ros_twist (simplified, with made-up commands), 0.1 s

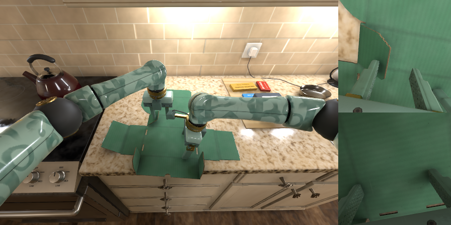R 439 -64 16, 1 18 -98, 100 -6 0, 100. L 555 36 53, -1 -6 -100, -10 -99 6, 48. Base. Head 0 46. Camera 129 -1 510, 70 0 -72, 0 -100 0

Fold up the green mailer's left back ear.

right_twist: {linear: {x: 0.000, y: 0.000, z: 0.000}, angular: {x: 0.00, y: 0.00, z: 0.00}}
right_gripper: {position: 0.100}
left_twist: {linear: {x: -0.001, y: -0.013, z: -0.089}, angular: {x: 0.02, y: 0.00, z: -0.01}}
left_gripper: {position: 0.035}
cmd_vel: {linear: {x: 0.000, y: 0.000}, angular: {z: 0.00}}
head: {pan: 0.00, tilt: 0.00}
